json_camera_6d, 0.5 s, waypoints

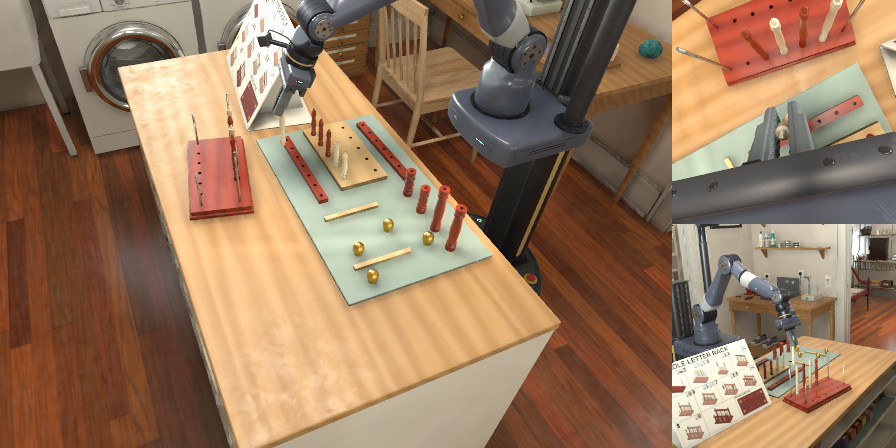R -132 -268 1224, -42 68 60, -19 -71 68, 11. Base. Camera 891, 4 -70 -71
{"arm": {"position": [-0.132, -0.268, 1.224], "rotation": [-0.888, -0.169, -0.427, -0.189, -0.712, 0.676], "gripper": 0.011}, "base": [0.000, 0.000, 0.000]}

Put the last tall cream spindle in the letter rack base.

{"arm": {"position": [-0.221, -0.202, 1.185], "rotation": [-0.883, -0.165, -0.439, -0.203, -0.709, 0.675], "gripper": 0.000}, "base": [0.000, 0.000, 0.000]}
